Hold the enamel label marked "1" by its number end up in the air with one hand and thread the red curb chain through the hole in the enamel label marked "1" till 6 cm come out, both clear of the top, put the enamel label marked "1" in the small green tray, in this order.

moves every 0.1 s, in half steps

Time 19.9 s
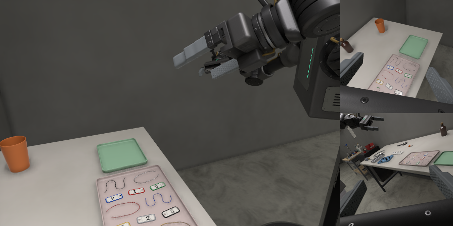C521 R545548499469507405408523531110e619571586 L512521365428550548566532568110e620475306

hold
L498504500
L492514500500500498460
L482530500500498496460
L472548500502496496460
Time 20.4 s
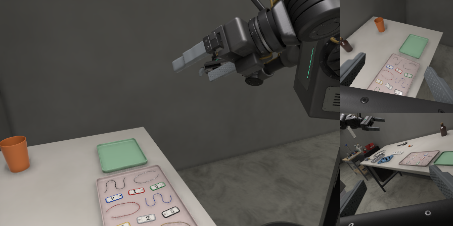C521 R545548500469507405408523531110e619571586 L510523365428551548567531568096e617476306

L462568500502494494460
R500500500 L452584500502492492460
L446594500502492492460
L444600502502490492461
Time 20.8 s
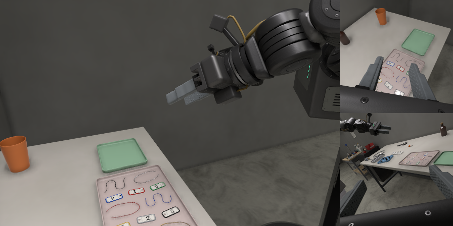C521 R545548500469507405408523531110e619571586 L502539365428553545565527571038e603483302

L444600500502488490500
L446598500502486486500
L450590500504482482500
L454584502504474478500
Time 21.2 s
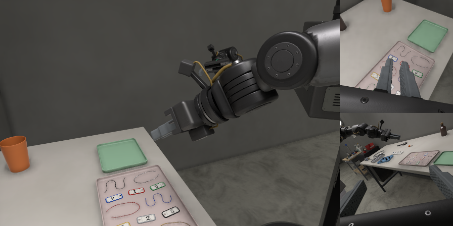C521 R545548499469507405408523531110e619571586 L491558365430559540560519577014e586497300

L462572502504466474500
L470562500506460472500
L474556496506454470500e420658520
L476556494506448468500e402674548
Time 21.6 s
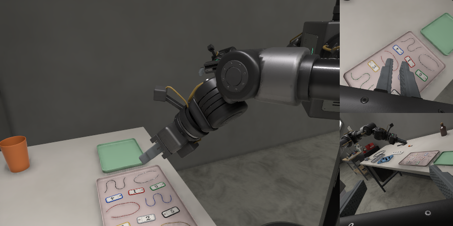C521 R545548500469507405408523531110e619571586 L484572365433570525541506591014e572519301

L476552498504446470500e394638566
L478548502502450476500e404580568
L480538502500456482500e426520552
L482536500500458484500e436480544
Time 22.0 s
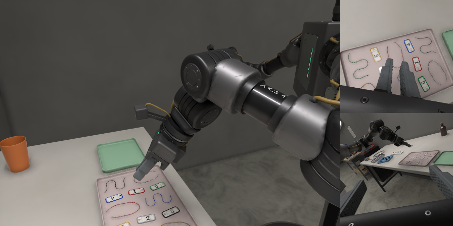C521 R544548500469507405408523531110e619571586 L480582365441581507510498600014e555538313

L480542496500456486500e440464542
L476548494500454486500e440464546
L476548494498460490500e448476544
L480540496498470492500e460486536
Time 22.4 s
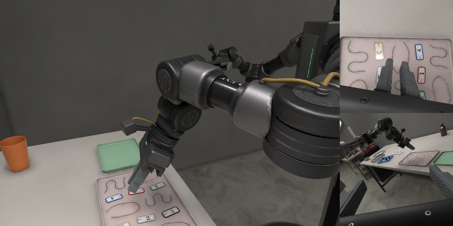C521 R545548500469507405408523531110e619571586 L475590364449586491480499598014e543531321

L486532496498482496500e476498524
L490520496500492498500e490500510
hold
hold
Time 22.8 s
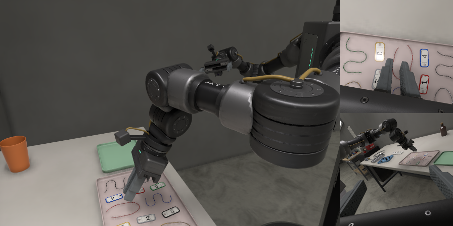C521 R545548499469507405408523531110e619571586 L473595363452587487472500596014e540531324

hold
hold
hold
L496508498
L492516496e498496504
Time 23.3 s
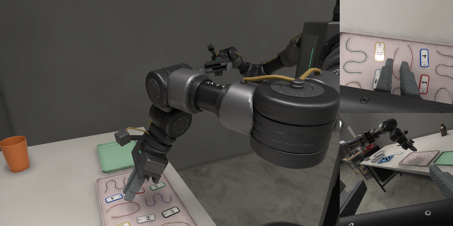C521 R545548500469507405408523531110e619571586 L472595363452587487472500596014e540531324

L484528494e498498502
L478534494e496502506
R500500500 L476540492
L476538492
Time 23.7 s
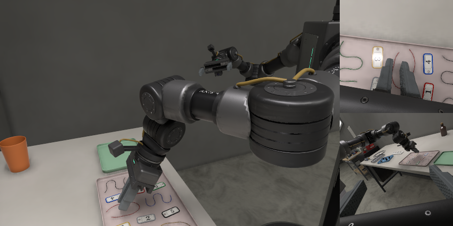C521 R545548500469507405408523531110e619571586 L469602362452587486472500596014e539532325

L484532494
L492524498
L498514500
L498508500
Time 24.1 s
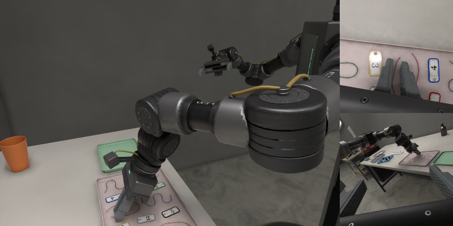C521 R545548499469507405408523531110e619571586 L466607361452587486472500596014e539534326

hold
hold
hold
L502500500500500500486
hold
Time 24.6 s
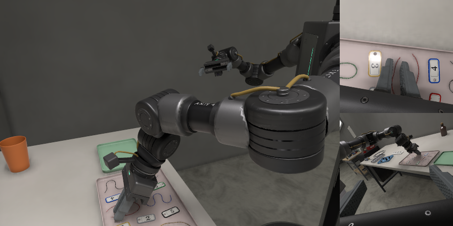C521 R545548500469507405408523531110e619571586 L466607361452586486472500596008e539534326

hold
hold
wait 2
R496502496 L500494502500498498500
R492504492502502500460 L500486502502498496500
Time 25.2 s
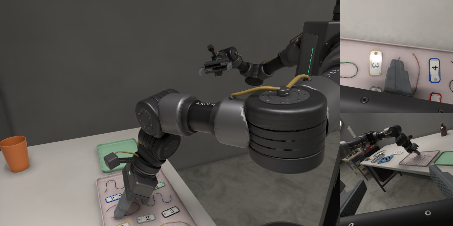C521 R545548499469507405408523531110e619571586 L466607361452587486472500596000e539534326

R482506484504504500460 L498470504504498494500
R476508476506504498460 L500454504506496492500
R466512464508506498500 L500436508508494490500e486460510
R456516458512508498460 L502424508508492486500e482444514
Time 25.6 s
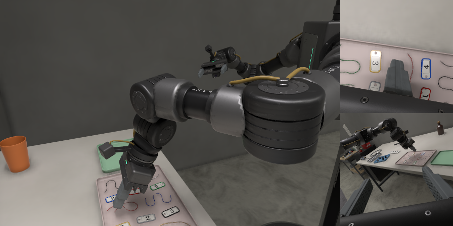C521 R540550495467511406409523535080e614571583 L466599362457589489470497595000e537530327

R446520448514510498460e466496484 L500410510510492484500e480426518
R440522442516510498460e432496460 L502400514512492482500e482416524
R436526436516512498473 L502400520514490480500e482404530
R432524434518512498500 L504408526516486480500e484404536
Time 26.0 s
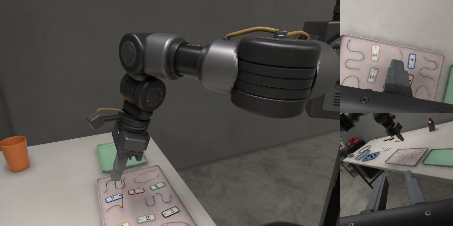C521 R529554484461520410412520542024e601570575 L467581365468594494464494593000e534514331

R430526434518512498500 L504420540518484480500e484410542
R432526434516512498500 L508434554520482480500e484428546
R432526434516514498500 L510452570522478480500e482444550
R432526434516516498500 L510464584524474480500e484452550
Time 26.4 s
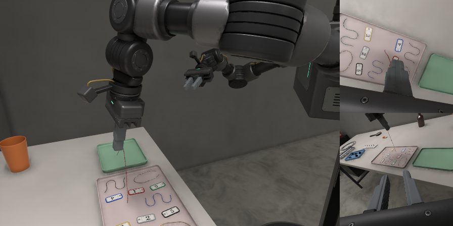C521 R515559470455530416416516551024e587568564 L468567375481598504451487586000e531499339

R432524434516514500500 L510480598526472480500e484460550
R434526436516514500500 L512490606528472480500e484466550
R432526436516514500500 L514494612528470480500e486470548
R432526436516516500500 L514494612526470478500e484484546
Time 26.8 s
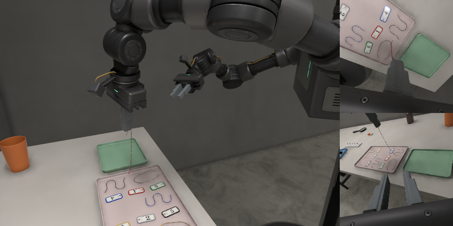C521 R501564457448539424421510560024e576565550 L470564395492598519433480572000e528492349

R434524438514516500500 L514496610526470478500e478504544
R438522440514514500500 L514496608526472476500e478518540
R444522446512512500500 L512496600524474478500
R450518452510512502500 L512496592520476480500
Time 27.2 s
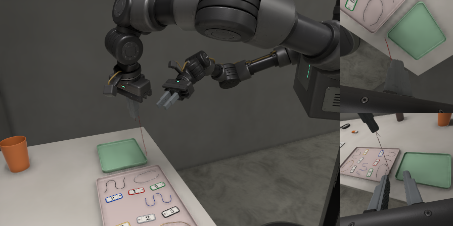C521 R489569445441546433426504567024e568561535 L473563416502594534418482554000e524494358

R460514462508510502500 L510496576516480482500
R470512472506508500500 L508496560514484486500
R480506482504506500500 L506498540510490490500
R486506488504504500500 L504500526506494494500
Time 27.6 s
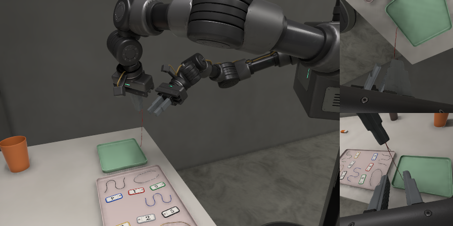C521 R483572439438549438430501571024e565558527 L474563429506590543410486542000e521497362

L502500512
R498500498 L500500506502500500500
hold
hold
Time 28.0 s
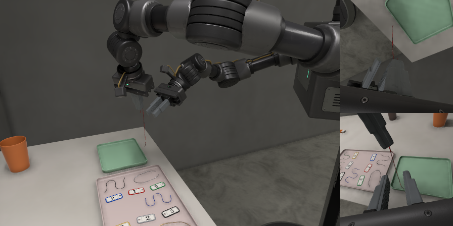C521 R482572438437549439430500572024e564557526 L474563430507589545410487541000e521498363

hold
hold
hold
hold
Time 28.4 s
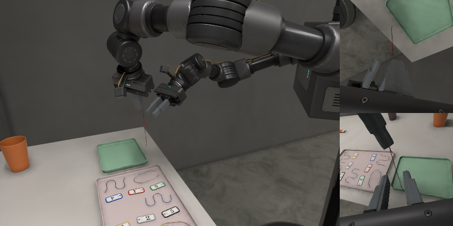C521 R482572438437549439430500572024e564557526 L474563430507589545410487541000e521498363

hold
hold
hold
hold
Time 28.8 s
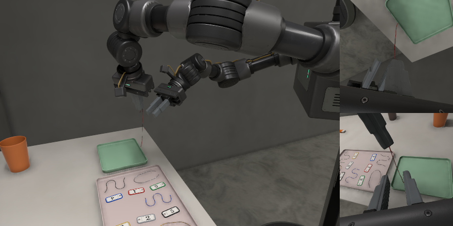C521 R482572438437549439430500572024e564557526 L474563430507589545410487541000e521498363

hold
hold
hold
hold
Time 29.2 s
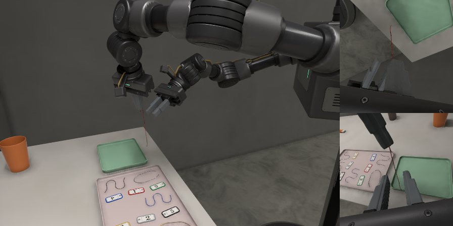C521 R482572438437549439430500572024e564557526 L474563430507589545410487541000e521498363

hold
hold
hold
hold
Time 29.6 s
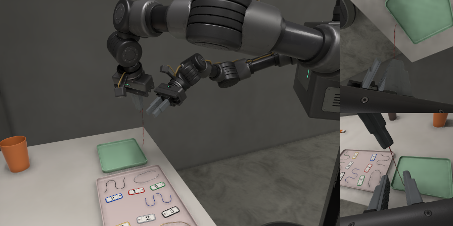C521 R482572438437549439430500572024e564557526 L474563430507589545410487541000e521498363

hold
hold
hold
hold
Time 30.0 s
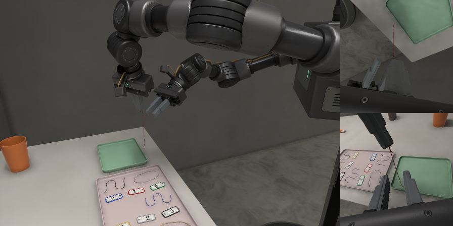C521 R482572438437549439430500572024e564557526 L474563430507589545410487541000e521498363

hold
hold
hold
hold
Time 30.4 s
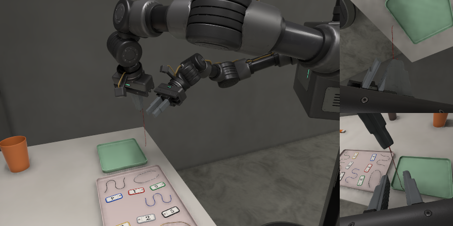C521 R482572438437549439430500572024e564557526 L474563430507589545410487541000e521498363

hold
hold
hold
hold
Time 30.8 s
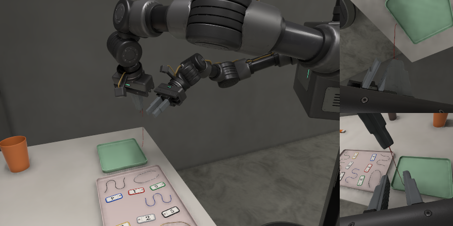C521 R482572438437549439430500572024e564557526 L474563430507589545410487541000e521498363

hold
hold
hold
hold
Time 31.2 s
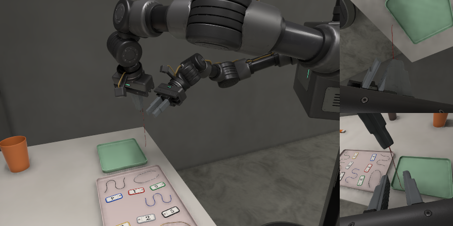C521 R482572438437549439430500572024e564557526 L474563430507589545410487541000e521498363

hold
hold
hold
hold
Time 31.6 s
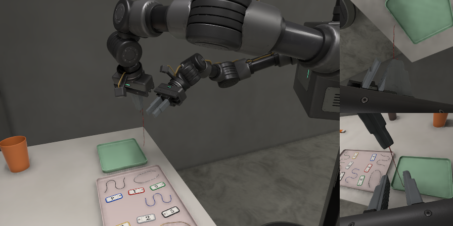C521 R482572438437549439430500572024e564557526 L474563430507589545410487541000e521498363

hold
hold
hold
hold
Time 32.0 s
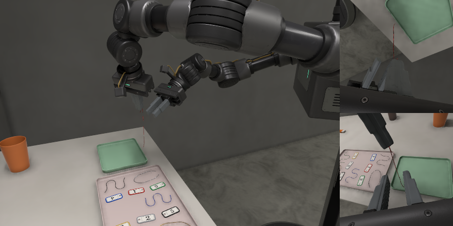C521 R482572438437549439430500572024e564557526 L474563430507589545410487541000e521498363

hold
hold
hold
hold
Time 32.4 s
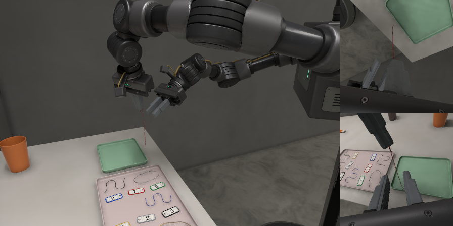C521 R482572438437549439430500572024e564557526 L474563430507589545410487541000e521498363

hold
hold
hold
hold
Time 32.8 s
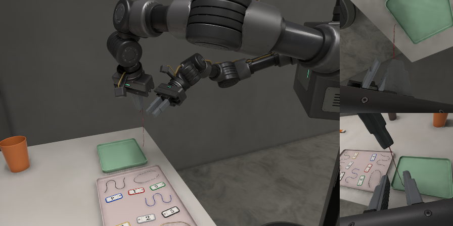C521 R482572438437549439430500572024e564557526 L474563430507589545410487541000e521498363

hold
hold
hold
hold
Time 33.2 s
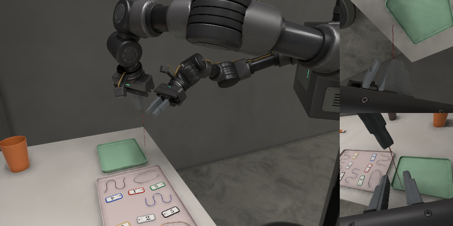C521 R482572438437549439430500572024e564557526 L474563430507589545410487541000e521498363

hold
hold
hold
hold
